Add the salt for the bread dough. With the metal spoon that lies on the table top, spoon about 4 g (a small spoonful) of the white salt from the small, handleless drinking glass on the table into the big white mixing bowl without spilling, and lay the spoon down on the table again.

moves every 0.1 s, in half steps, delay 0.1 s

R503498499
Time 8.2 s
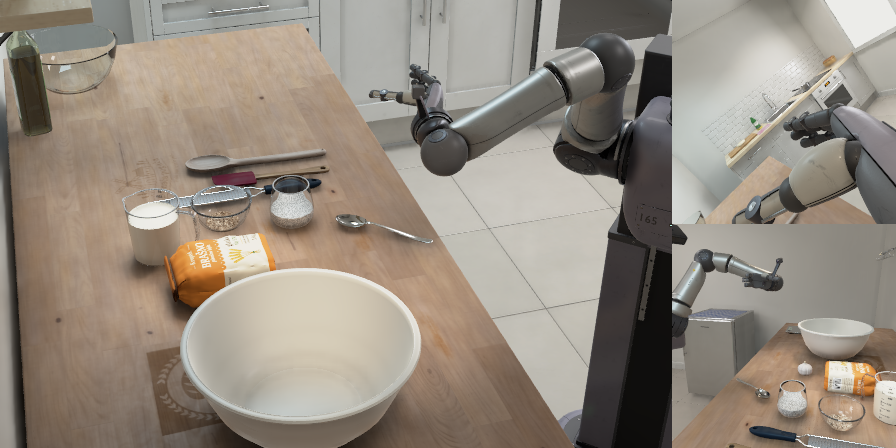C534 R523701649426498568568494573081t513490603i518589604m503590605r489590602e602685634

hold
Ri501500500r500491501
Rm501500500r500464495
Ri502500500m502500500r502446473
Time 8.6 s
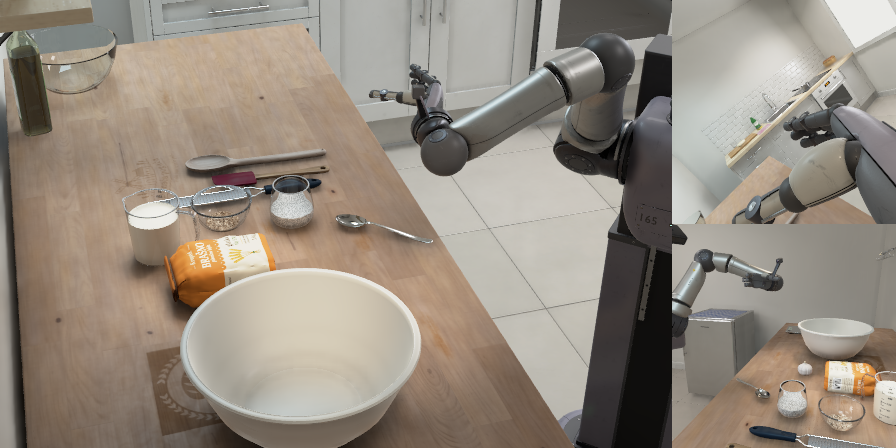C534 R523701649426498568568494573081t513490603i518589604m503590605r489585603e602685634

Rr502455456
Rr502478459
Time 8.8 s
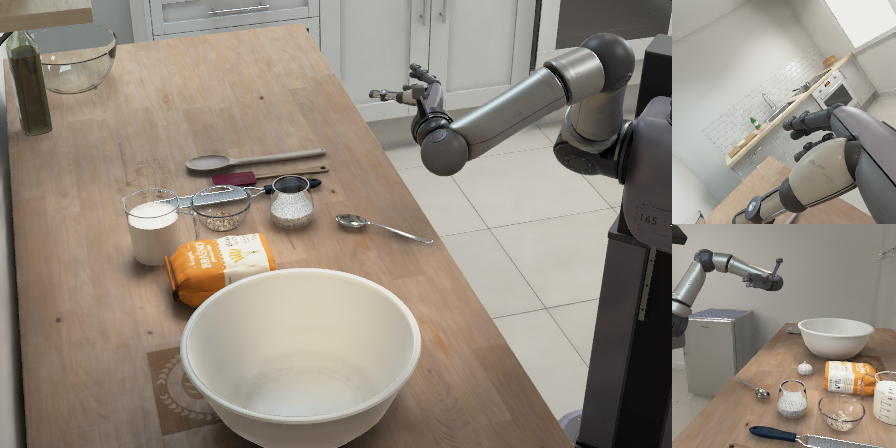C534 R523701649426498568568494573081t513490603i519589604m505590605r490544589e602685634

Rr501496477
hold
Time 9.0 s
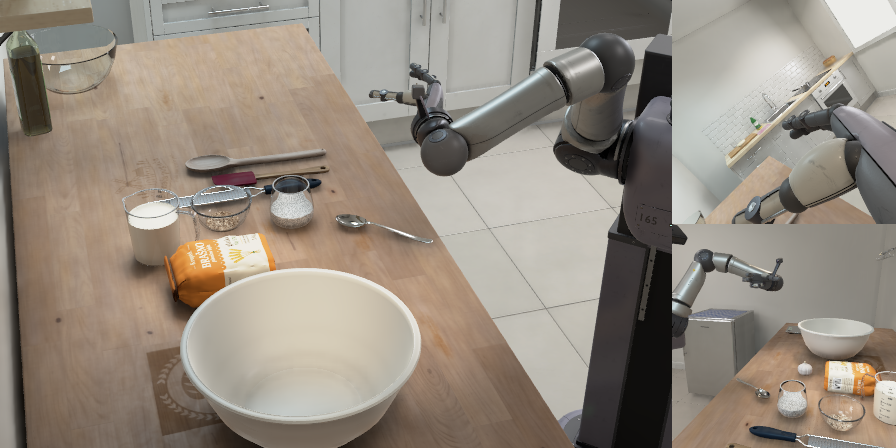C534 R523701649426498568568494573081t513490603i520589604m505590605r491533564e602685634

Rr500500497
R502500501
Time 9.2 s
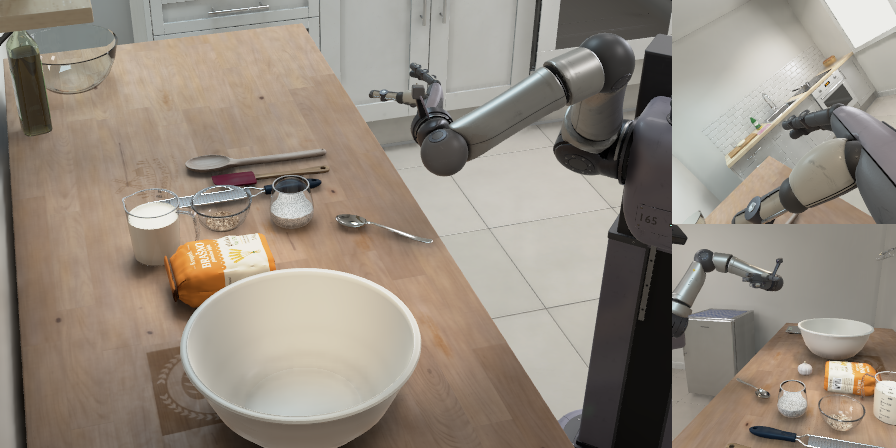C534 R523701649426498568568494573081t513489603i520589604m505590605r492533556e602685634

R502502501498498504500
R499508502496496507500
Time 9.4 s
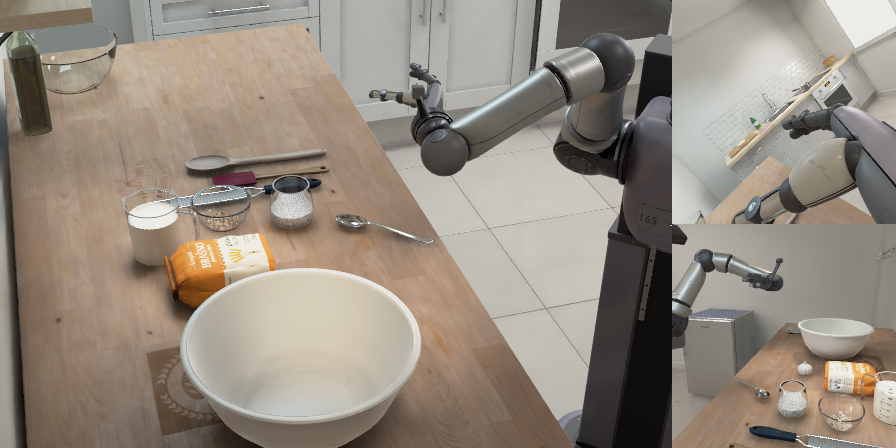C534 R523701649426498568568495574081t513489603i520589604m505590605r491533555e602685634

R498516504492494511500
R494524506487492516500
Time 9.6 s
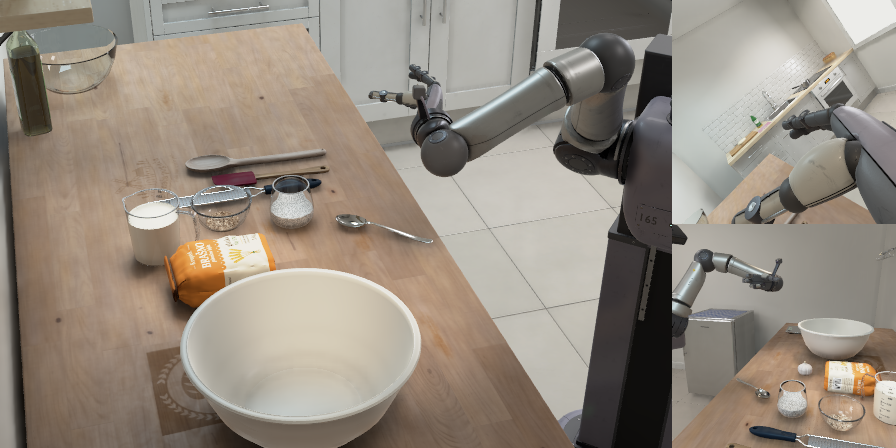C534 R523702650426497567567497574081t513489603i520589604m505590605r491533555e602685634

R492534507484488521500
R491544509479486525500
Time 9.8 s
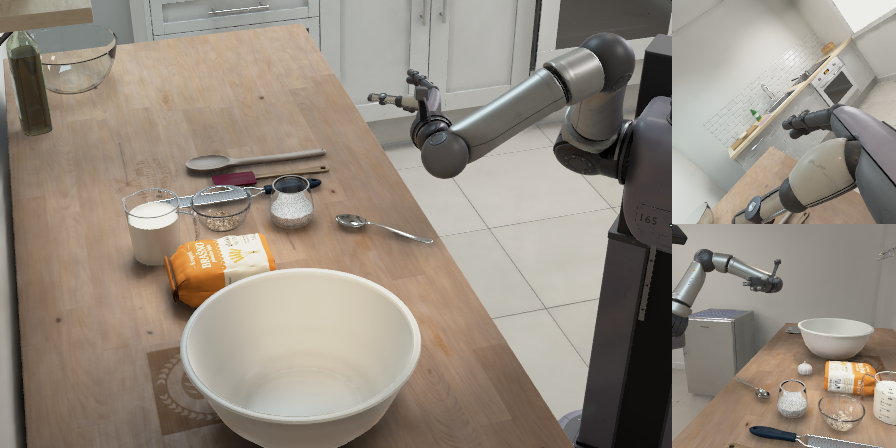C534 R521705650424495564564505577081t513489603i520589604m505590605r491533555e602685634

R493552510475486530500e497494510
R494560511468486535500e496492512
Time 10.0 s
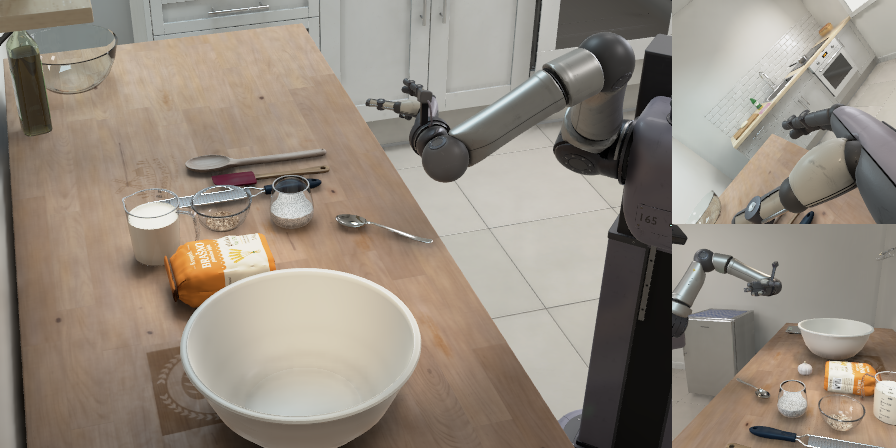C534 R520709651421493561560515579081t513489603i520589604m505590605r491533555e602685634

R496570512461488538500e495492513
R500580513454490543500e496492512
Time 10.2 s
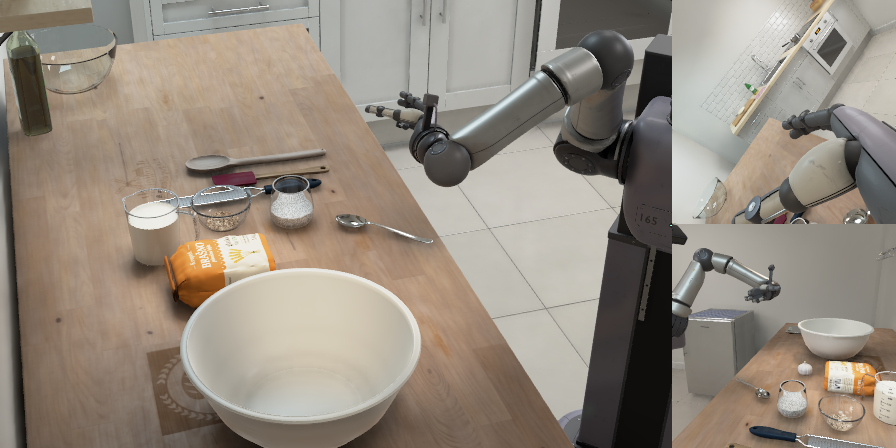C534 R520715652420491559554530579081t513489603i520589604m505590605r491533555e602684636

R504588514448492545500e498492512
R498600508442486539500
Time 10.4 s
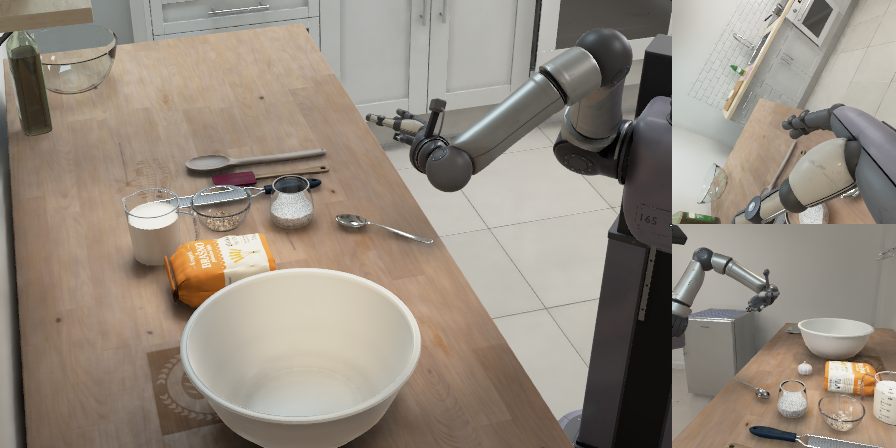C534 R520720653420489558549543576081t513489603i520589604m505590605r491533555e601684636

R479602493450468521500e502494508
R455596473470442493500e504498502
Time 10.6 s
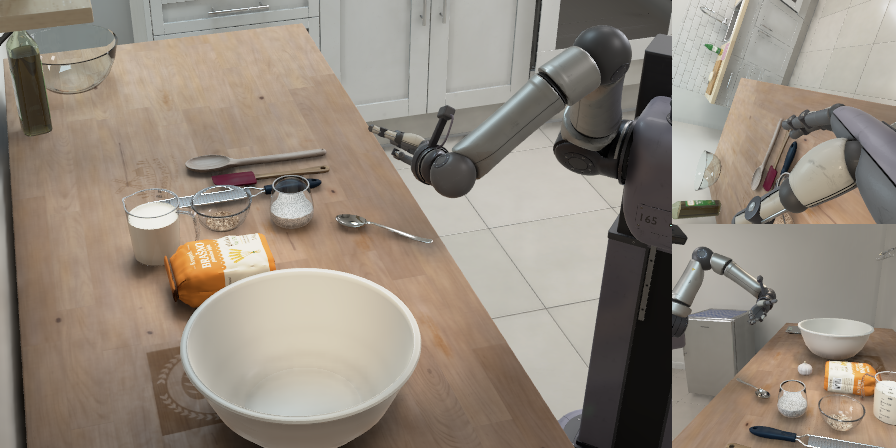C534 R519729653418489557540560569081t513489603i520589604m505590605r491533555e601684637

R442590452491420470500e506502497
R447590435506406455500e509502496
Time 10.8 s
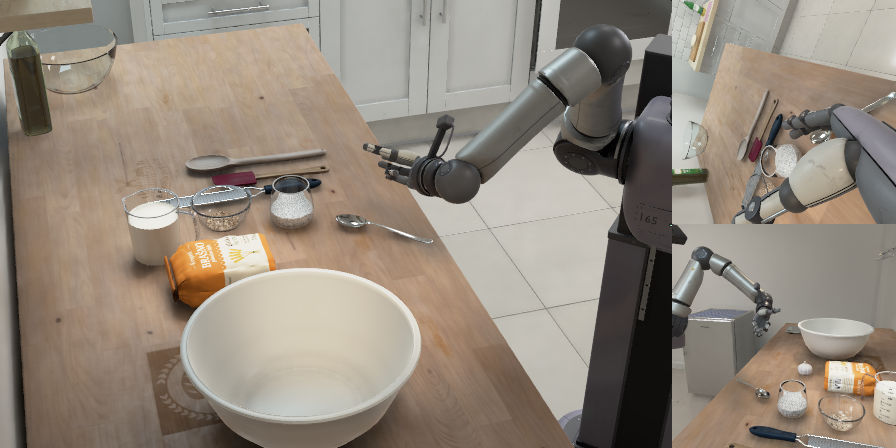C534 R513739649407497536526565572081t513489603i520589604m505590605r491533555e602683637

R464598424512400448500e509502496
R488604416515396442500e511502497
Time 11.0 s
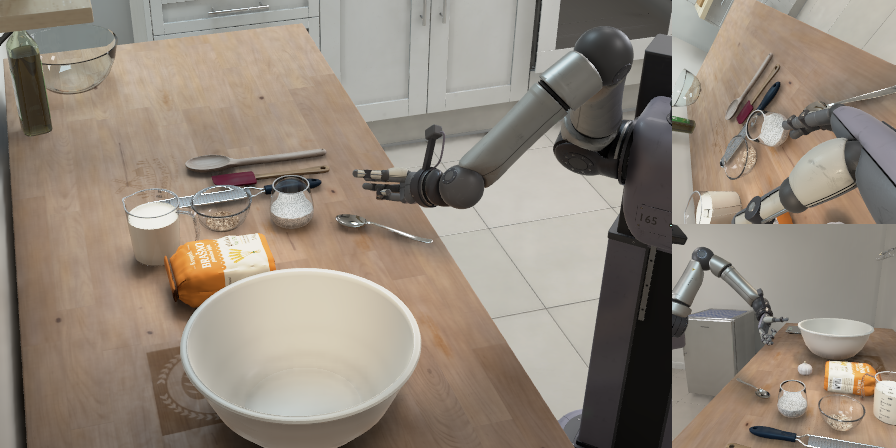C534 R508748642401510509513560579081t513489603i520589604m505590605r491533555e602684636

R510598419516394441500e514498499
R518574428515398447500e516496504
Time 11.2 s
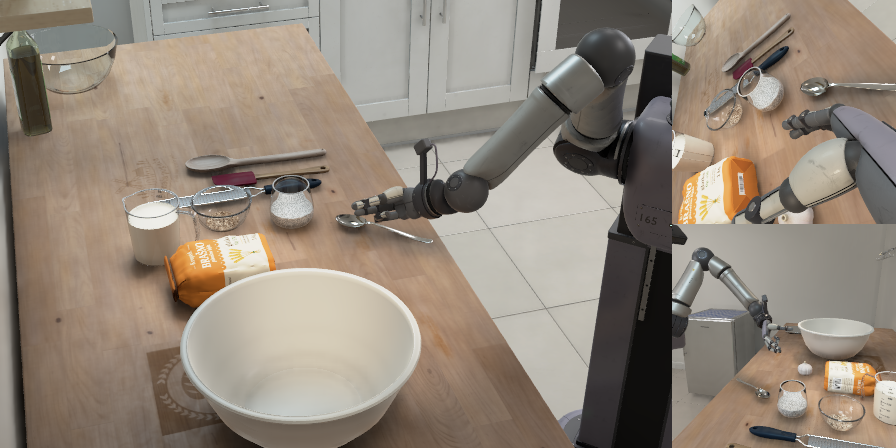C534 R508757634406527480498555584081t513489603i520589604m505590605r491533555e603684636

R520546442509406455500e514492508
R521524457500416462500e510494507
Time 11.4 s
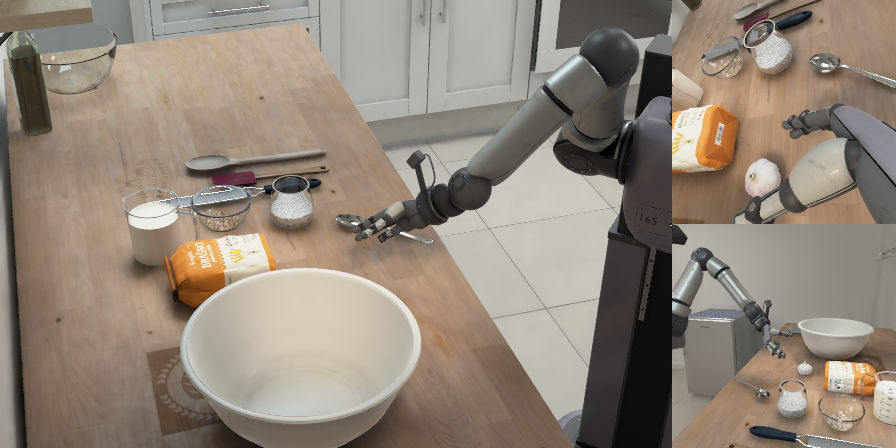C534 R510763628420541456482553583081t513489603i520589604m505590605r491533555e604684636

R527512467494422465500e507494508
R532506479491432466500e502496505
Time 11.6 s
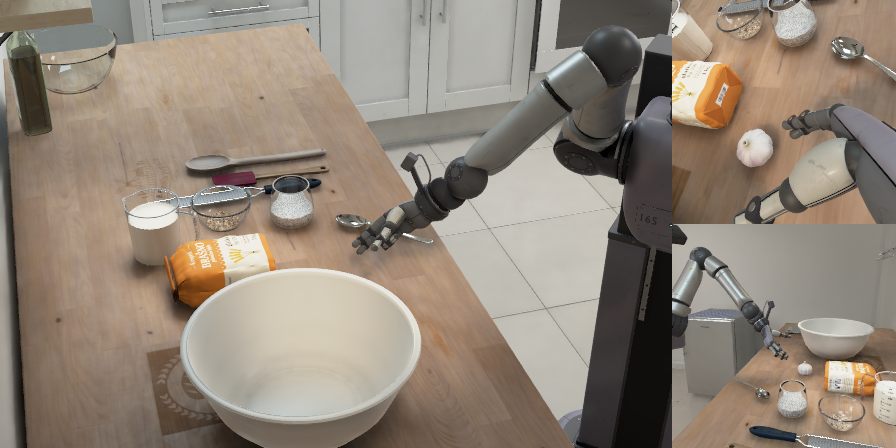C534 R513765624437548439469557576081t513489603i520589604m505590605r491533555e605683637

R524502506490450465500e490500501
R510504544491476461500e476506494
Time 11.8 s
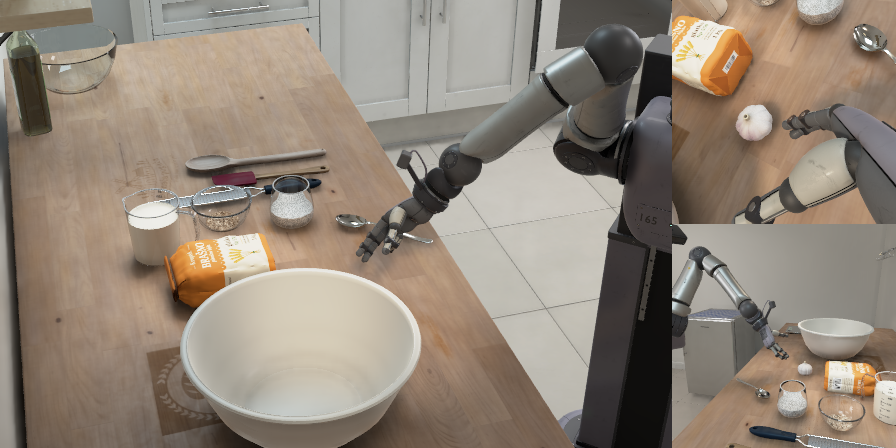C534 R516765623454552428462562568081t513489603i520589604m505590605r491533555e605683637

R500506580498502458500e467512489
R499508599505518457500
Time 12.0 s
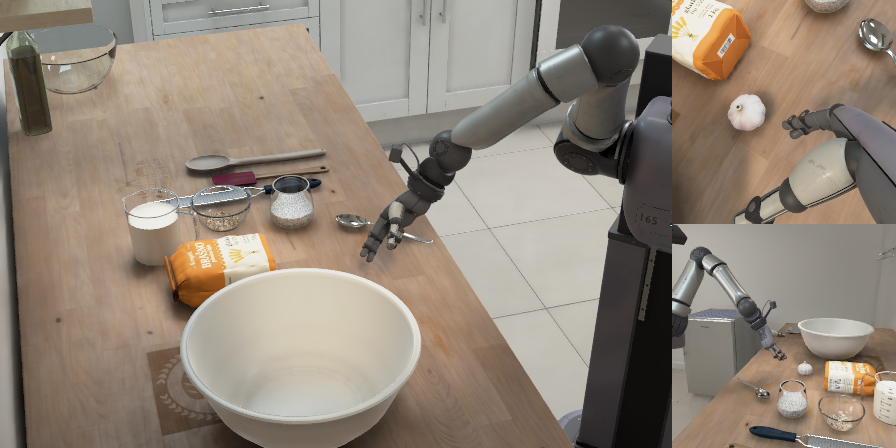C534 R516766629463555426468567566081t513489603i520589604m505590605r491533555e602684636

R505506609512526457500
R514502612517532459500e468514487
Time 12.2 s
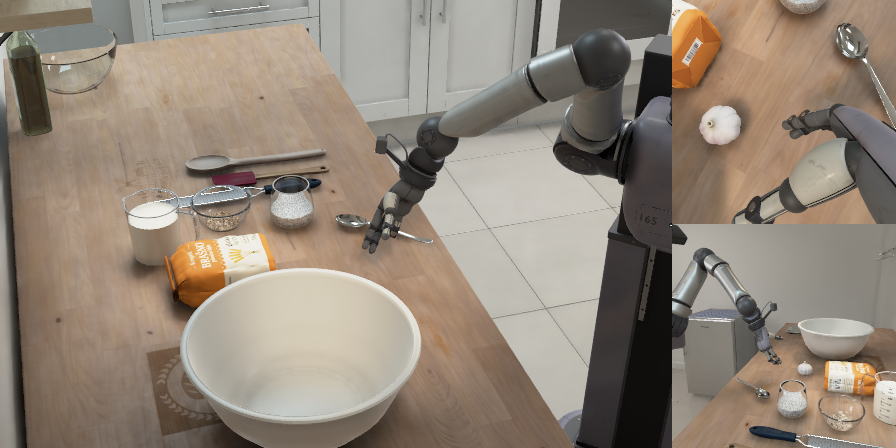C534 R516767638465562430481569570081t513489603i520589604m505590605r491533555e599685635

R521496612521534461500e473512490
R527492606521534466500e478512490
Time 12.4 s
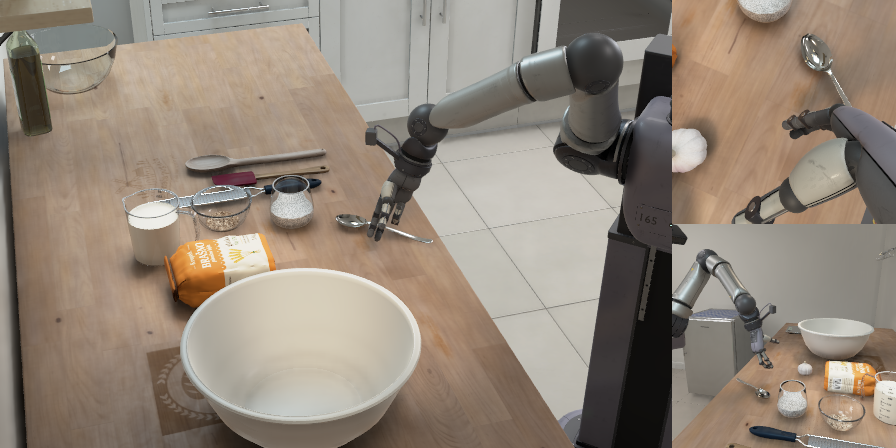C534 R517767648466570437497566575081t513489603i520589604m505590605r491533555e597686634

R528490595522532468500e480512491
R528488583521530475500e483510493
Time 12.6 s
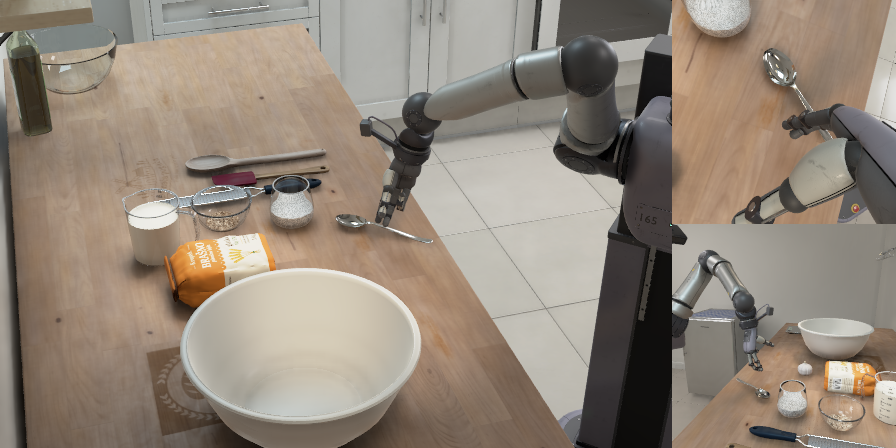C534 R520766657468577444511561578081t513489603i520589604m505590605r491533555e595687634

R526486569519526478500e486508492
R522486555516522484500e489506494
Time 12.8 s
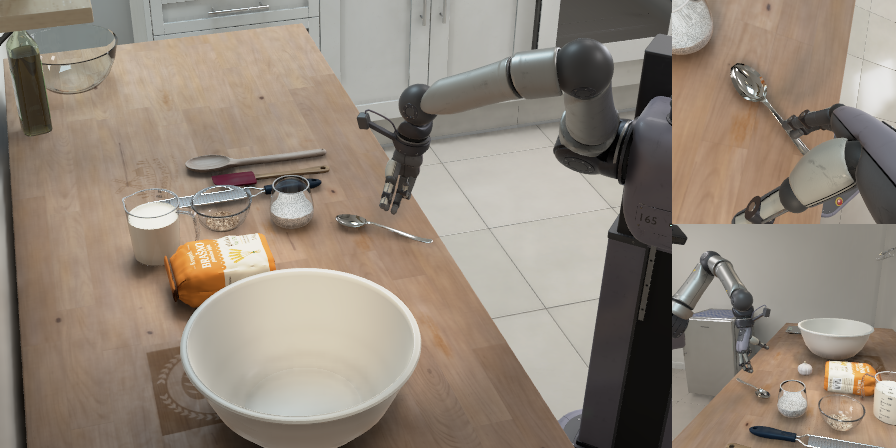C534 R522766664469582452521556580081t513489603i520589604m505590605r491533555e594688633

R518488539511516488500
R511494522
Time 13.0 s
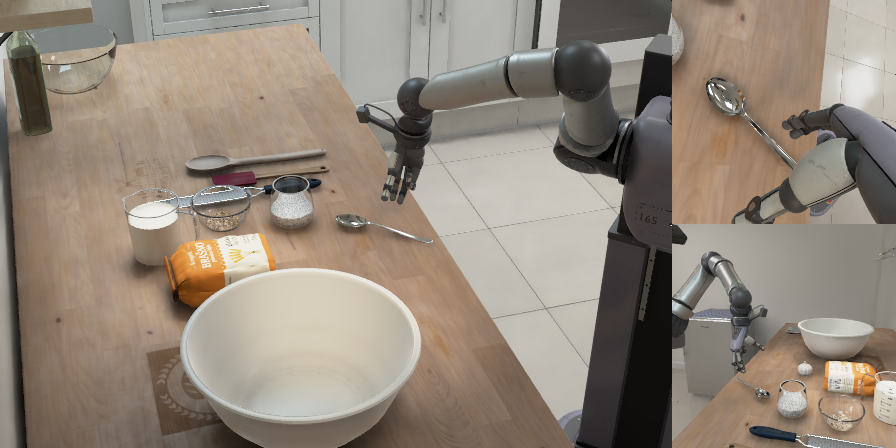C534 R523765668470585457528551581081t513489603i520589604m505590605r491533555e593688633

R507496508504504497500
R504498502
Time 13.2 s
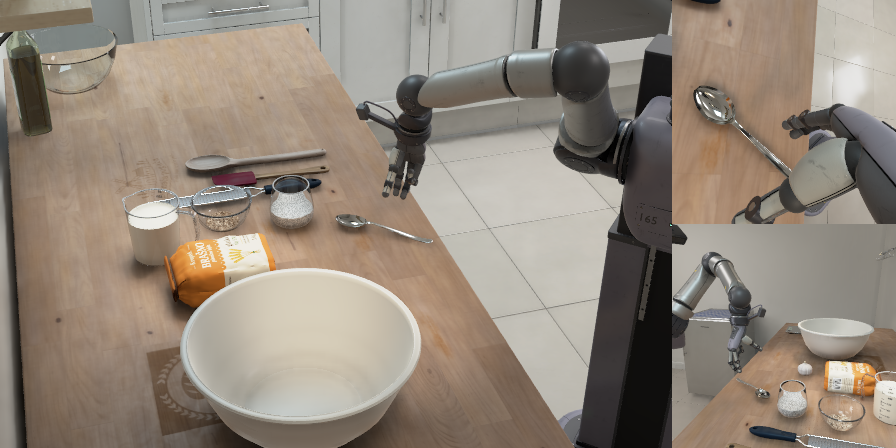C534 R524765669470586458530550581081t513489603i520589604m505590605r491533555e593688633

hold
hold
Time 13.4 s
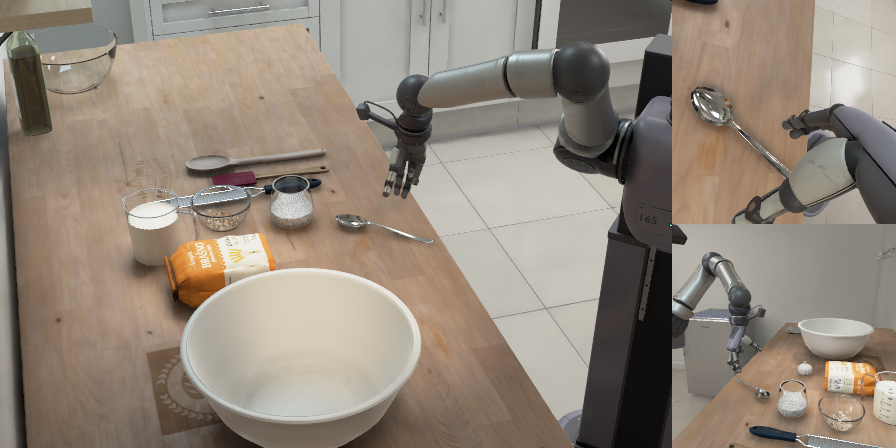C534 R524764669470586459530550581081t513489603i520589604m505590605r491533555e593689633

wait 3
R504498497
hold
hold
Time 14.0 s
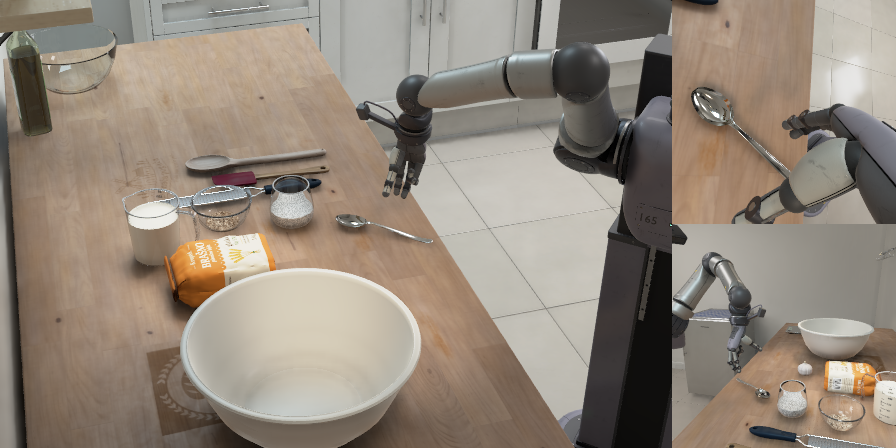C534 R524764669470586459530550581081t513489603i520589604m505590605r491533555e593689632

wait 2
R502502501t500506501i500491501m500493500
R501506503t500512501i500485501m500488500
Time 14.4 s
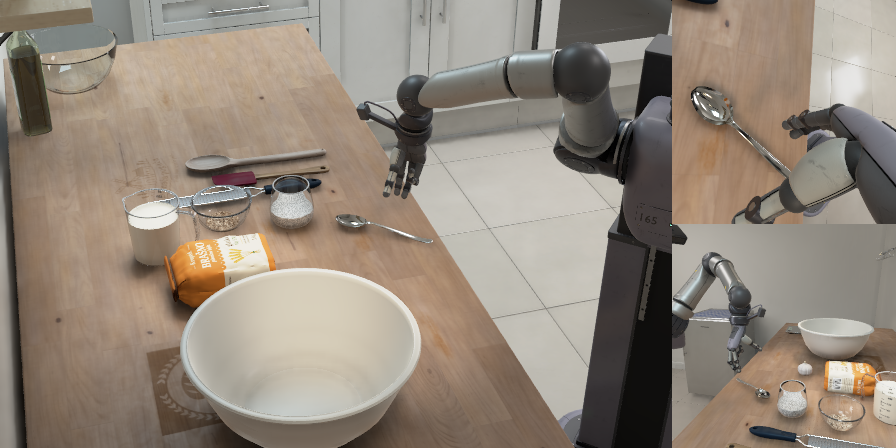C534 R524764669470586459530550581081t513490603i520589604m505589605r491533555e593689632

R500516504m500488500
R499522506t500512500i500489500m500488500
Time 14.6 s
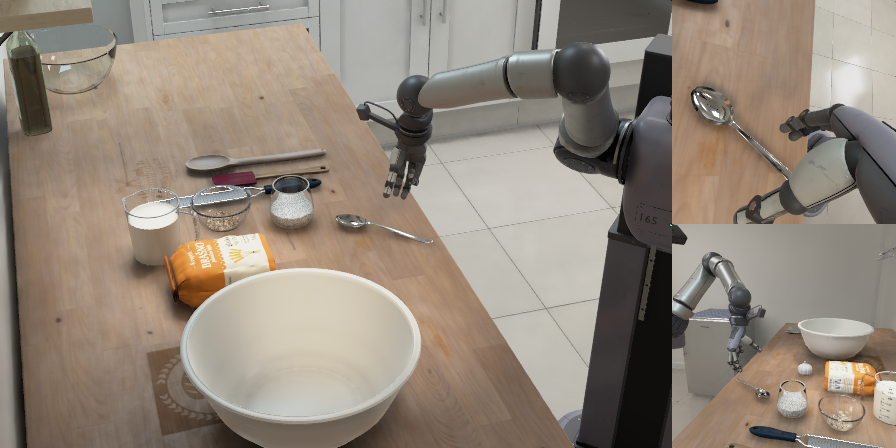C534 R524765669470586458530550581069t513497605i520578606m505581605r491533555e592689633

R498526508499500502500t500512500i500489500m500488500
R498528508t500514500i500488500m500488500
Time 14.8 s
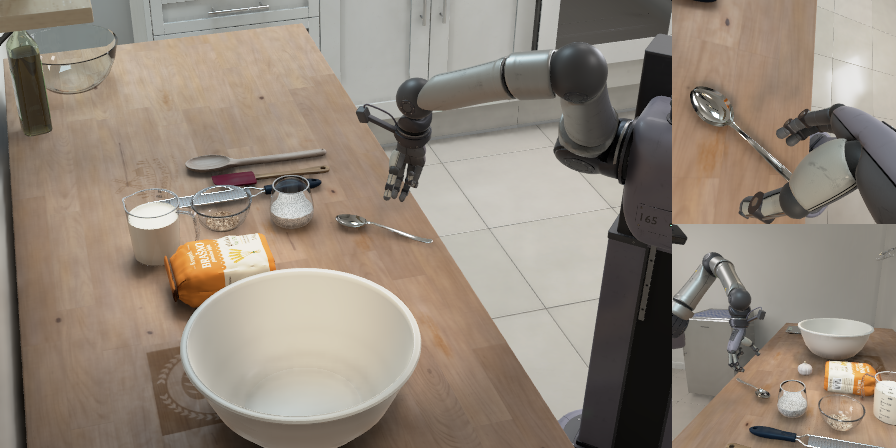C534 R524767670470586458530550581057t513503604i520572605m505575605r491533555e591689633

R499526506t500513500i500488500m500488500
R500526504t500511500i500489500m500488500
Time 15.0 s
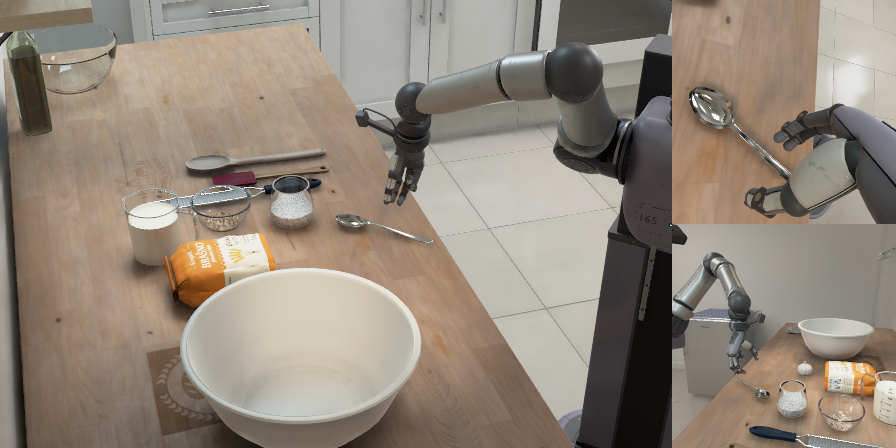C534 R523770671470586458530550581042t513512605i520564605m505567605r491533555e589689634

R499522502t500510500i500494500m500495500
R502520501t500503500i500496500m500495500
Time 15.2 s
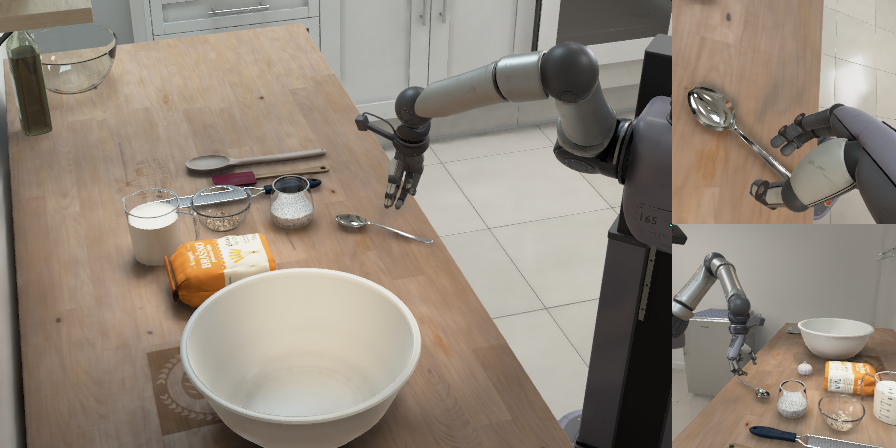C534 R523772671469585458530550581028t513518605i520558606m505560605r491533555e588689634

R502518501t500503500m500496500
R502516501t500502499i500497499m500497499
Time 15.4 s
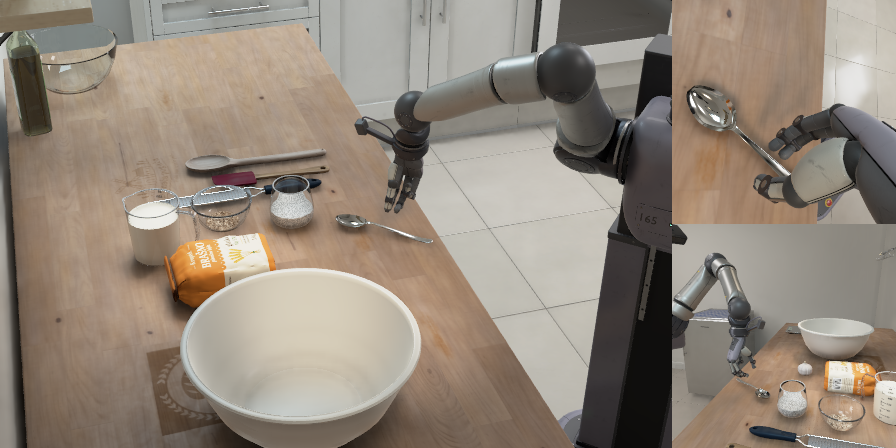C534 R523774671469586458530550581024t513521605i520556606m505558605r491533555e587690634

R503512499t501511497i499494498m500494498r500501498
R503508499t500503499i500499499m500498499r500501500
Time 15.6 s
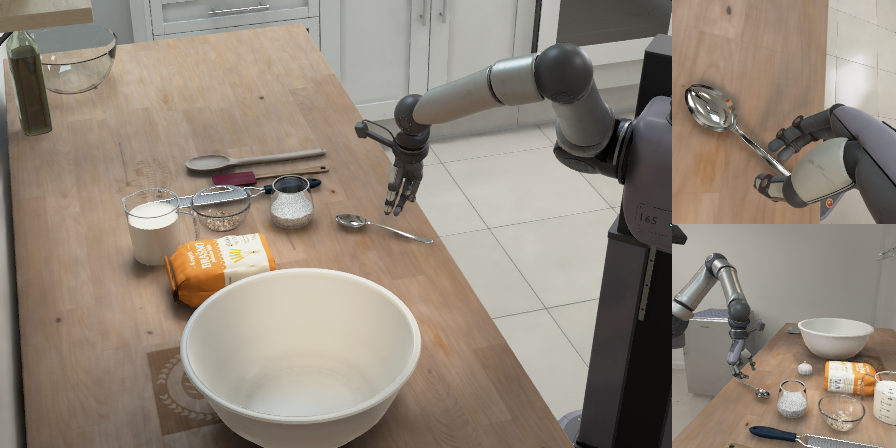C534 R523775671469585458530550581020t513522604i520555605m505556605r491533555e586690634

R503504499t501507498i500497499m500496499r500500499
Rt499496501i501504501m500502501r500500501
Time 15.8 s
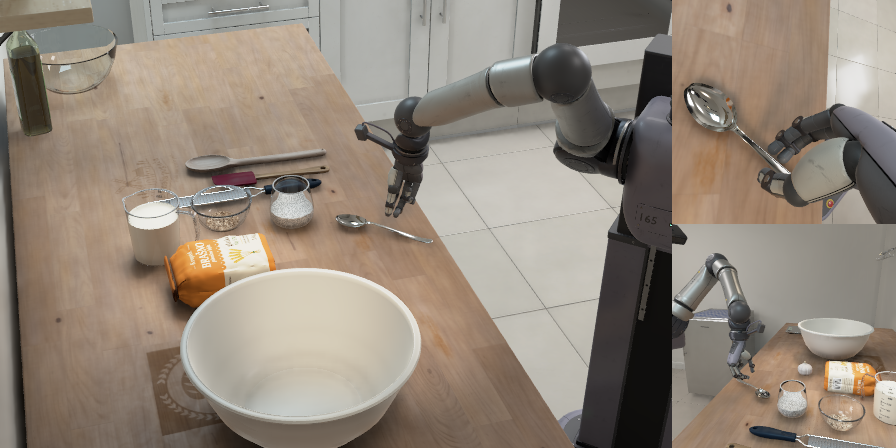C534 R523776671469586458530550581013t513527603i519552604m505553604r491534554e586690634

hold
Rt499495502r500500501
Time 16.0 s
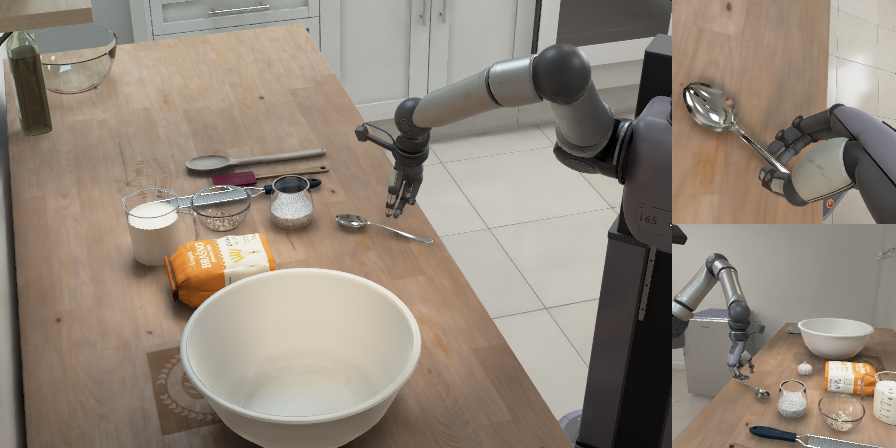C534 R523776671469586458530550581014t513527603i520553604m505554604r491534555e586690634

hold
hold
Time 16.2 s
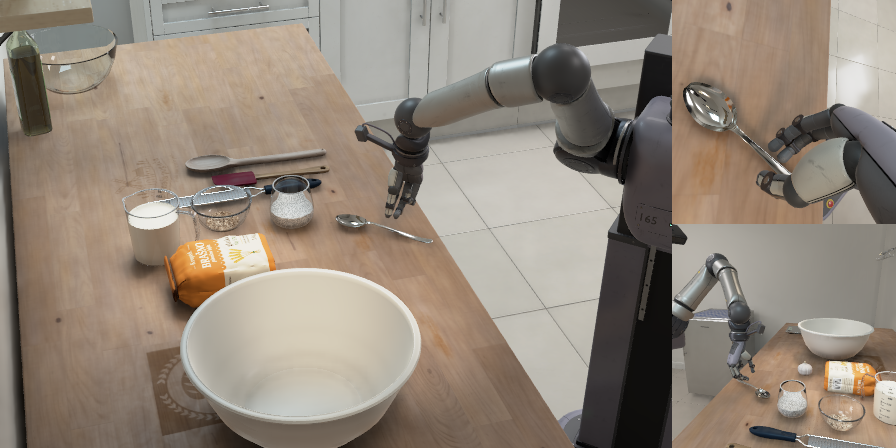C534 R523776671469586458530550581020t512523605i520556605m505555605r491534555e586690634

R501504498
R501508498
R502512501
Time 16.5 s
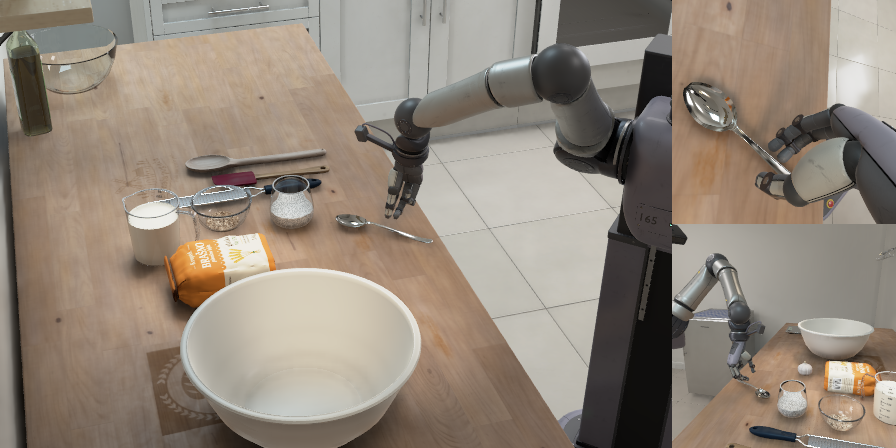C534 R523777671469586458530550581020t512523605i520556605m505555605r491534555e586690634

R502512501
R502514501
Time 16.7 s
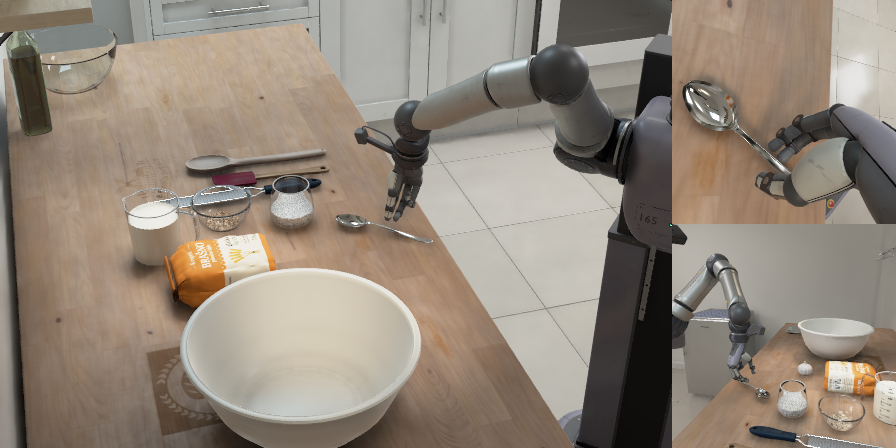C534 R523778671469585458530550581020t512523605i520556605m505555605r491534555e585690634

R503514499
R503514499
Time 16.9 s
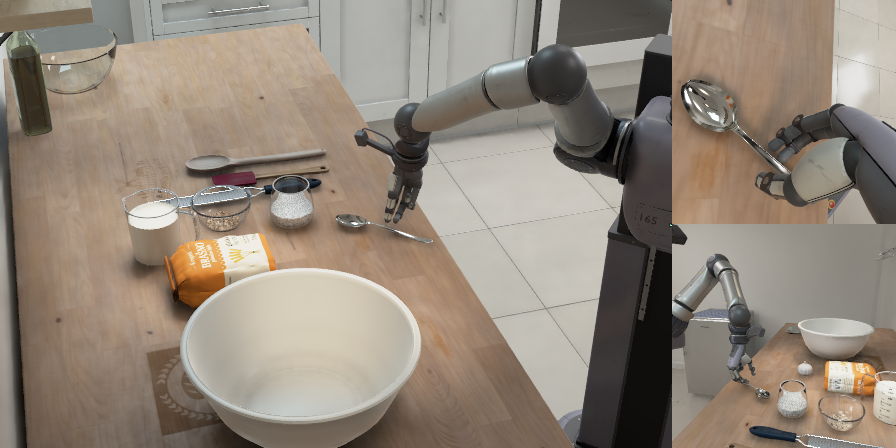C534 R523780671469585458530550581020t512523605i520556605m505555605r491534555e584691635

R501512498
R500512500
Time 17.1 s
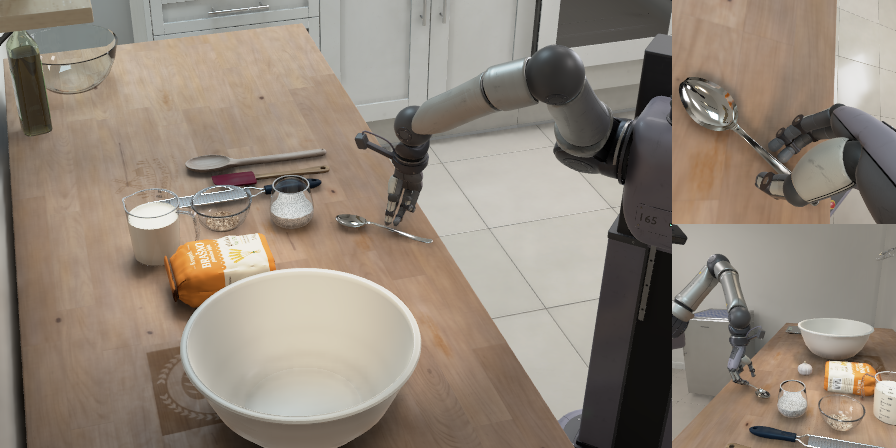C534 R523781671469586458530550581020t512523605i520556605m505555605r491534555e583691635

R500512500
R502514501
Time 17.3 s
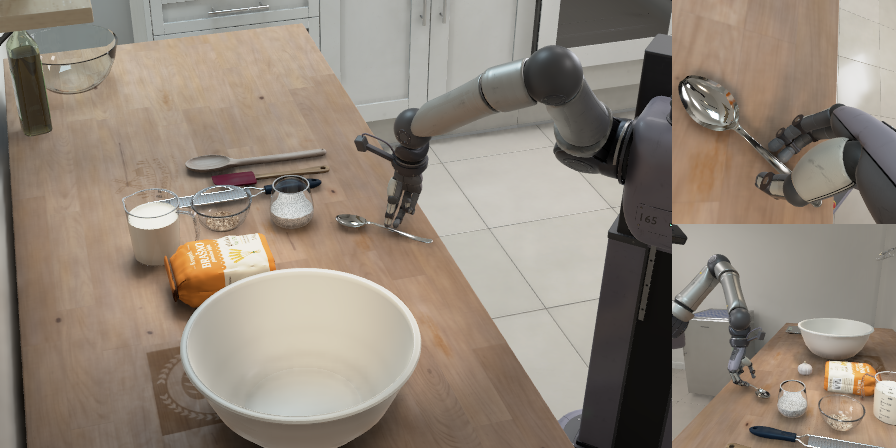C534 R523782671469586458530550581020t512523605i520556605m505555605r491534555e583691635

R503514499
R503514499
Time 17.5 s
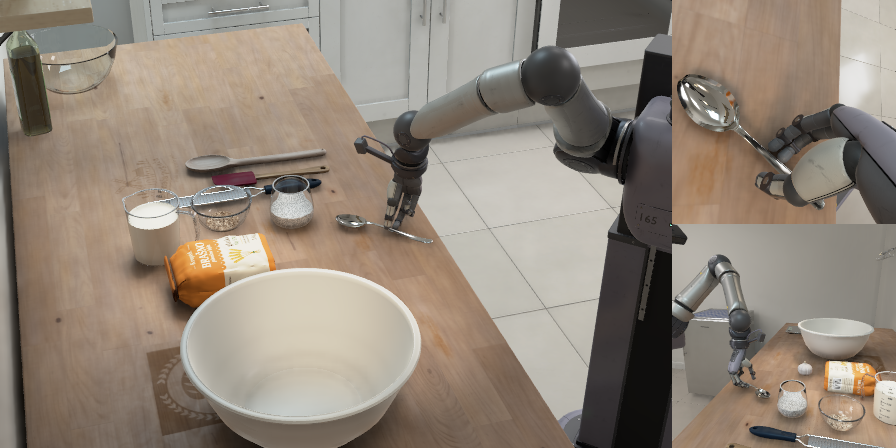C534 R523783671469585458530550581020t512523605i520556605m505555605r491534555e582691635

R503512499
R503512499
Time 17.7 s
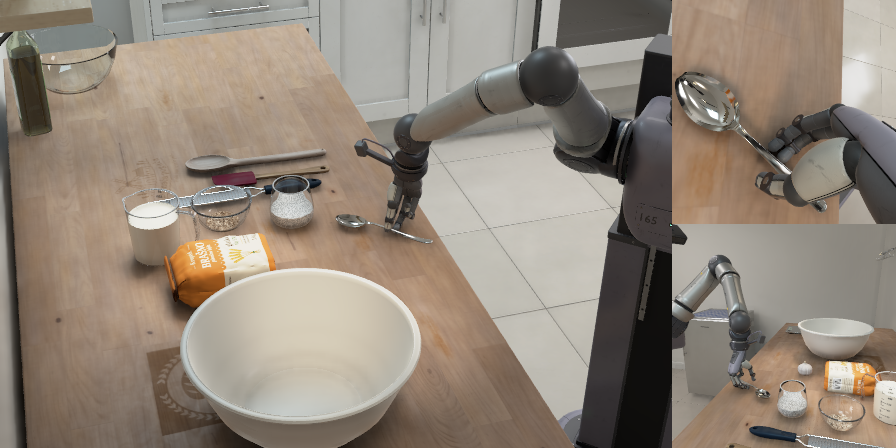C534 R523784671469586458530550581019t512523605i520556605m505554604r491534555e581692635

R503498499
hold
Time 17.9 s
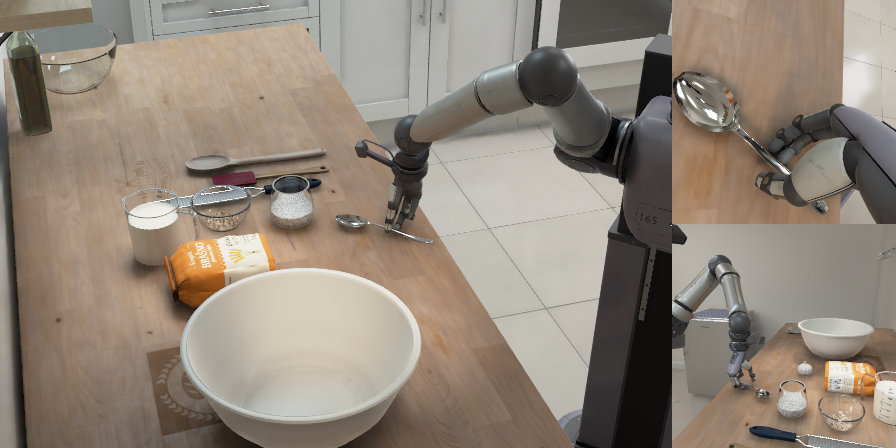C534 R523785672469586458530550581018t512523605i520555605m505553604r491534555e581692635

Rm500504502
hold
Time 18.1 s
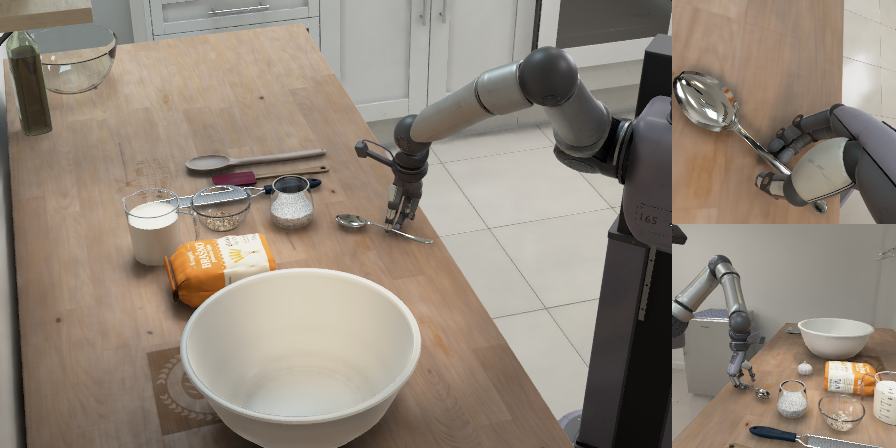C534 R523784671470586458530550581019t512523605i520556605m505554605r491534555e581692635

hold
Rm500503501
Rt500503500i500498500m500499501
R501502498t500506500i500496500m500496500
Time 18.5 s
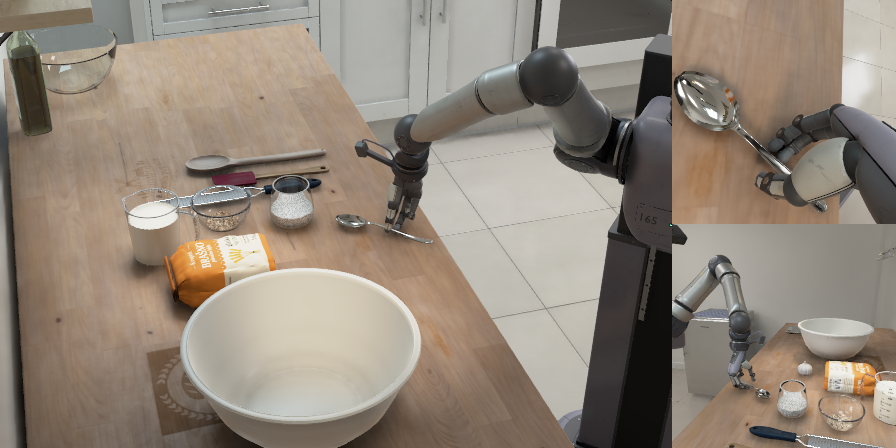C534 R523784671469586458530550581020t512523605i520556605m505555605r491534555e581691635

R499506497m500495500
R498508495t500505500i500496500m500495500
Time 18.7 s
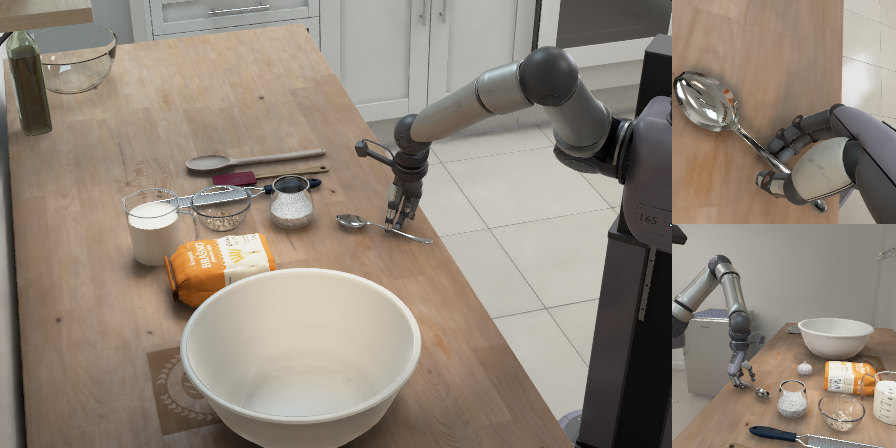C534 R523784671470586458530550581014t512526605i520553605m505552605r491534555e581692635

R498504492t500505500i500496500m500495500
R499502490t500505500i500496501m500496501
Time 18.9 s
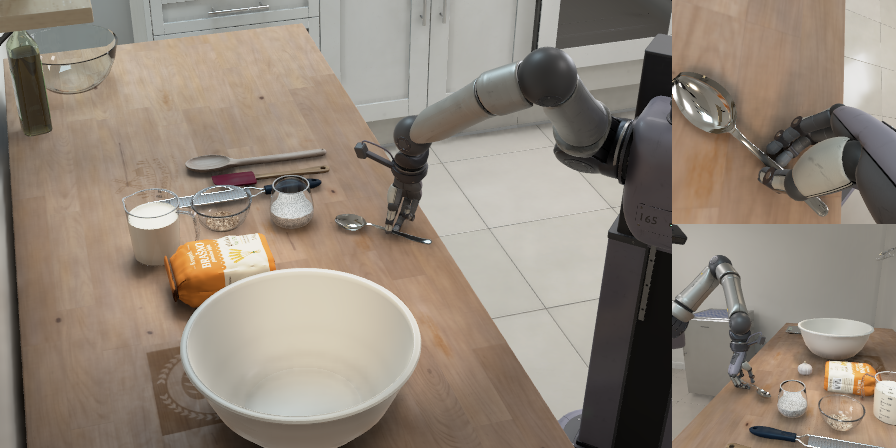C534 R523785671470586458530550581009t512528605i520551605m505549605r491534555e581692635

R498500487t500505500i500496501m500496501
R498500487t500500499i500495500m500501500
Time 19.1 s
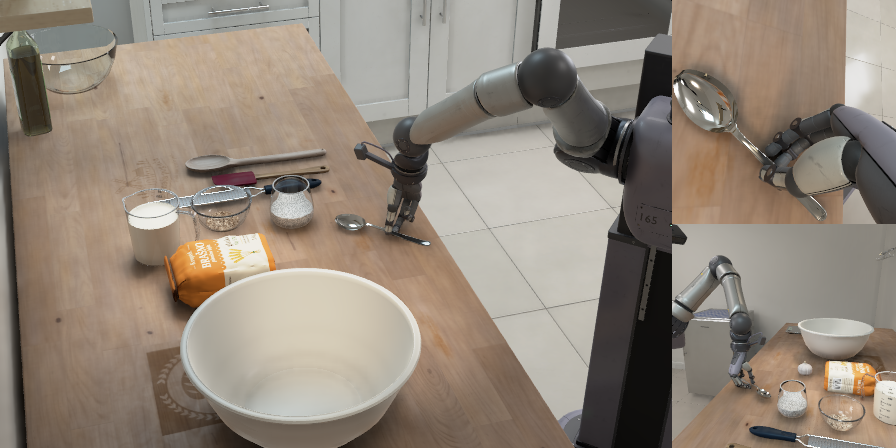C534 R523785670469586458530550581004t512530605i520548606m505546605r491534555e581692635

R496502486t500506498i499494499m500498499
R498502487t502522490i497490495m499490494r500500499
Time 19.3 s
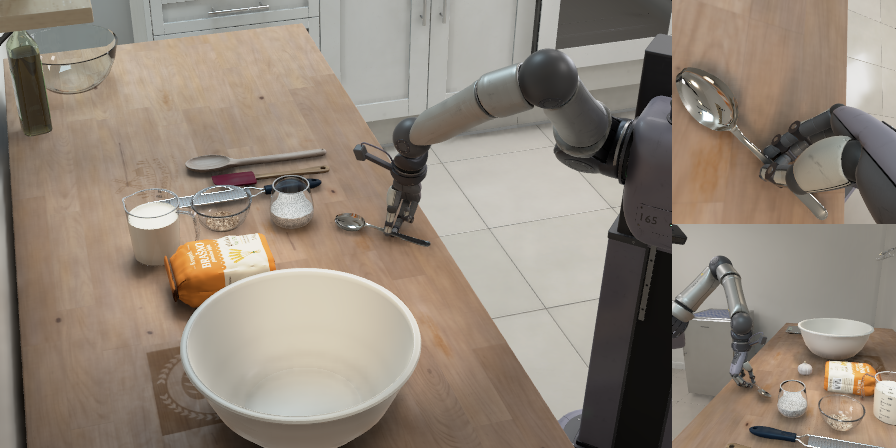C534 R522785670469586458530550581003t513531605i520547606m505546606r491534555e581692634

R499502490t505535480i496485491m499483490r500500497
R500502491t507539474i496482489m498480487
